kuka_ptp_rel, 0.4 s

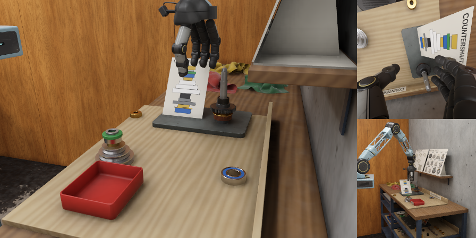R joints -24 39 17 98 -13 44 -37, 614 421 199, -1 4 -100, 10 99 3, 85, tips 0 -55 176, 30 53 178, 0 54 178, -30 53 178. Torso joints 649. Camera 960 -362 373, -42 83 -37, 90 45 -2

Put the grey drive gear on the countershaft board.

PTP_REL {A1 -0.35, A2 10.40, A3 -0.30, A4 -11.29, A5 -2.86, A6 1.27, A7 -5.11}
GRIP(85.9)
